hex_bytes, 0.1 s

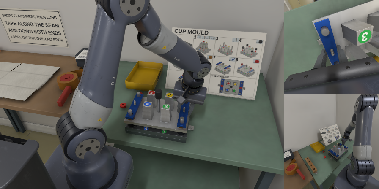R 133 586 659, -9 98 17, -96 -13 25, 31. Base. Camera 681, -3 61 80, 100 5 0

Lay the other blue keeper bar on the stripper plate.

80080080080080080093D800800800
